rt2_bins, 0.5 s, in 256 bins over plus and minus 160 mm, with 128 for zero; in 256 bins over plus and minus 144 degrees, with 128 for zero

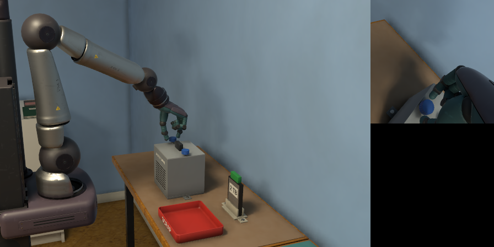R 444 116 1010, 0 0 -100, 97 24 0, 18, tips 14 24 125, 15 70 125, 6 44 72, -10 41 65, -22 40 59. Camera -39 -1246 1493, 35 89 -29, 93 -36 1

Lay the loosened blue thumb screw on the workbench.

0 129 128 128 128 128 99 207 128 128 128 128 128 128 128 128 128 128 128 128 128 128 129
